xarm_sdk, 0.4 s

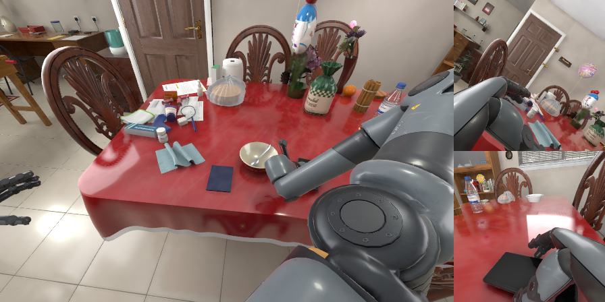R 306 -593 30, 33 -58 -74, -81 -58 10, 77, tips 15 8 125, 29 106 123, 6 97 126, -13 38 59. L 616 162 183, -17 -97 -18, -95 21 -22, 96, tips 17 13 122, 29 -106 123, 6 -107 125, -18 -107 121. Head -38 42. Camera 116 -52 566, 58 -46 -67, -62 -78 0
right.set_servo_cartesian([305.9, -593.5, 29.7, 172.5, -41.7, -49.3])
right.set_gripper_position(680)
right.move_thumb(14.7, 8.0, 124.9)
right.move_index(29.1, 106.2, 123.3)
right.move_middle(5.6, 96.6, 126.3)
right.move_ring(-13.0, 37.6, 59.3)
left.set_servo_cartesian([616.4, 161.6, 183.4, -129.5, -73.6, -151.8])
left.set_gripper_position(850)
left.move_thumb(16.8, 12.6, 122.0)
left.move_index(29.1, -106.0, 123.5)
left.move_middle(5.6, -106.9, 124.6)
left.move_ring(-18.0, -107.0, 121.0)
head.move(-38.5, 41.9)

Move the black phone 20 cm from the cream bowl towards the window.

right.set_servo_cartesian([305.8, -593.4, 20.7, 172.7, -42.1, -49.9])
right.set_gripper_position(542)
right.move_thumb(15.2, 23.8, 124.5)
right.move_index(29.1, 106.8, 123.6)
right.move_middle(5.6, 78.9, 125.4)
right.move_ring(-12.7, 37.5, 59.6)
left.set_servo_cartesian([616.2, 161.7, 183.4, -129.5, -73.6, -151.9])
